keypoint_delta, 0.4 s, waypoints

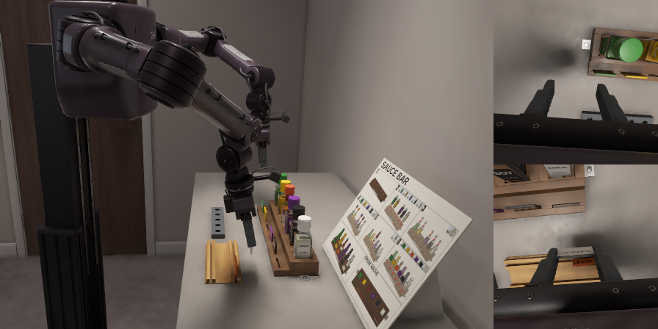R 21 463 981, 21 98 1, 8 0 -100, 49. L 65 399 1428, 10 100 1, 7 0 -100, 58. Base. Camera 1432, 1 27 96, 100 -3 0

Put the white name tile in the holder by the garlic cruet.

R561512516502501490500501509 L509474554478501498478501498 B500500500
